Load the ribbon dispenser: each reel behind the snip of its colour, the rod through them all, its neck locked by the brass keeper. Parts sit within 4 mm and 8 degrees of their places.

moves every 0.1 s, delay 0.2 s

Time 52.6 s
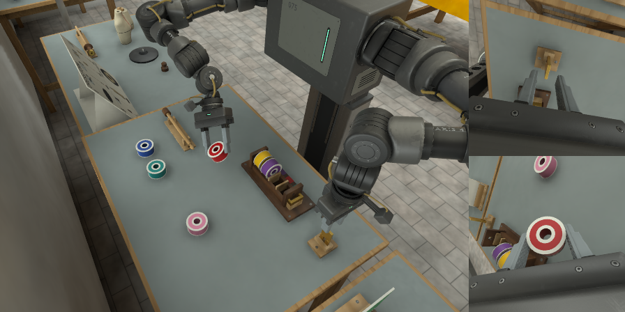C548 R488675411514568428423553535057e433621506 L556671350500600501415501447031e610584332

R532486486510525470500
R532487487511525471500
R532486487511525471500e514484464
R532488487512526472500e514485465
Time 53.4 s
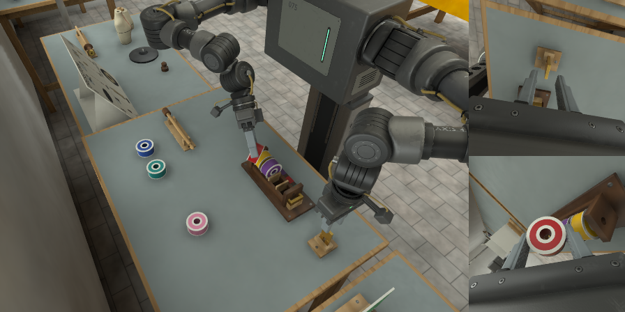C548 R515666401525574438523558578057e445611476 L556671350500600501415501447031e610584332

R526501490514526474500
R522502492514527475500
R516503495514525478500
R511504497512521482500
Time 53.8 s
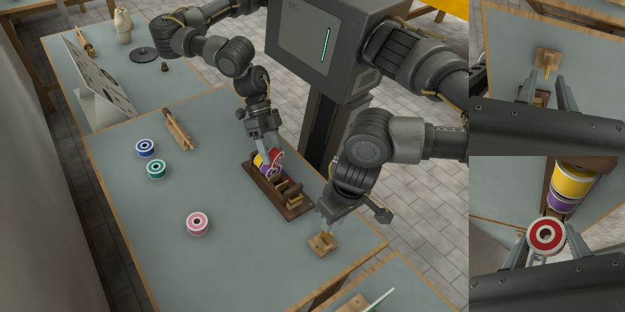C548 R527666396530577444568524569057e453614467 L556671350500600501415501447031e610584332

R506509498508513488500
R502515499504506494500
R500515500501503497500
R500511501
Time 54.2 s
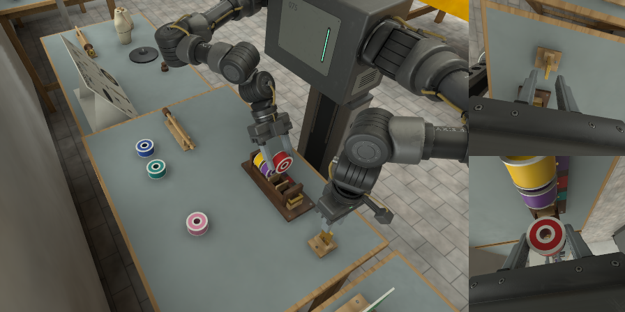C548 R530670395533578447584501554057e455619465 L556671350500600501415501447031e610584332

hold
R500501500
hold
hold
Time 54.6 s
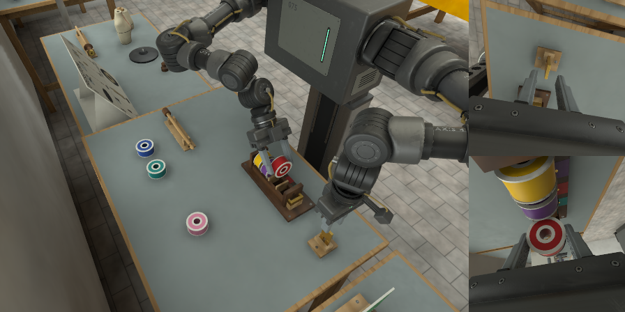C548 R530673395533578447584500553057e455622466 L556671350500600501415501447031e610584332

hold
R500501500
R500504500
R500509500
R499515500
R499519500
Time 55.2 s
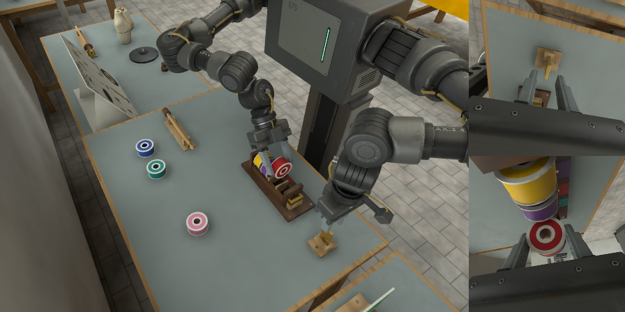C548 R530675395533578447584500554057e456624467 L556671350500600501415501447031e610584332

R500520501e501513504
R500517501
R500512501
R500506500
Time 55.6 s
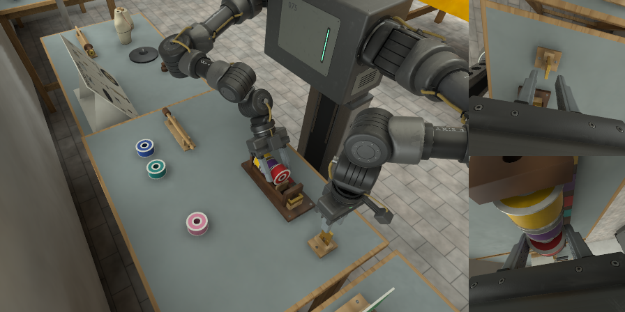C548 R530683395533578447584500554057e456629468 L556671350500600501415501447031e610584332

hold
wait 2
R500500501500500500511
hold
hold
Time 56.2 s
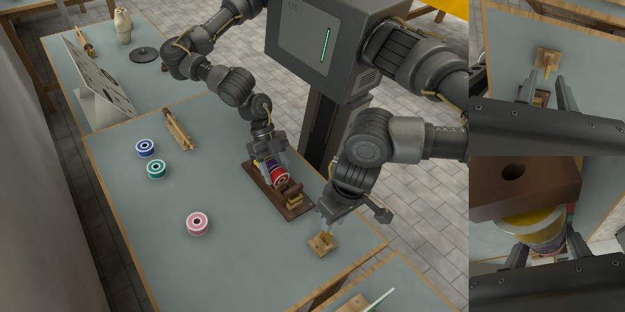C548 R530684395533578447584500553057e456631469 L556671350500600501415501447031e610584332

hold
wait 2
R500497500
R499492501
R498482504
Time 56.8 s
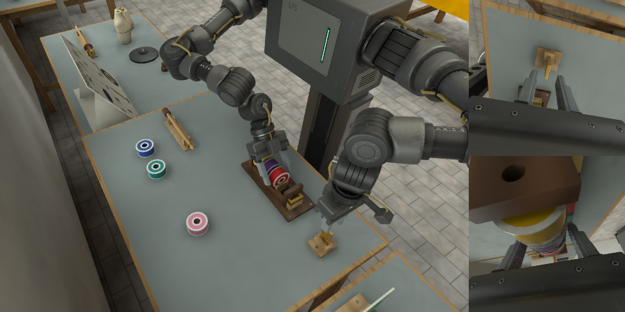C548 R530684395533578447585500553068e456630469 L556671350500600501415501447031e610584332

R496469506
R492465507501497505500
R487472508503492512500
R478480509505487520512
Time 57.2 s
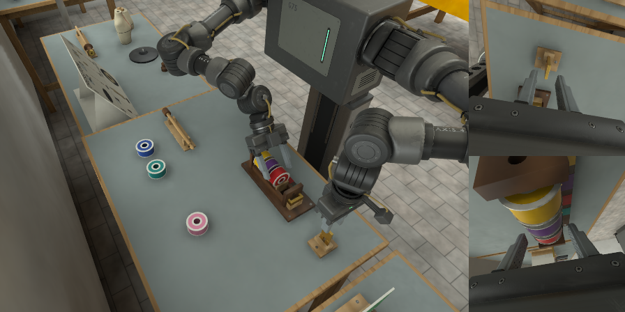C548 R528675397533578447584501554068e454621467 L556671350500600501415501447031e610584332

R466488510506483526500e504443489 L500500500
R454494512507480530500e505437494
R444497514507479532500e506438499
R437501516508479532500e507446502
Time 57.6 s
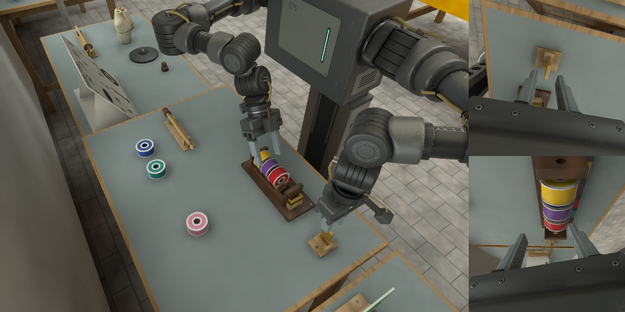C548 R517667401516589457567521571076e455598463 L556671350500600501415501447031e610584332

R434506516508479532500e506462503
R433510515507479531500e507470502
R433514515507479532500e506481500
R434514514507479532500e503494499
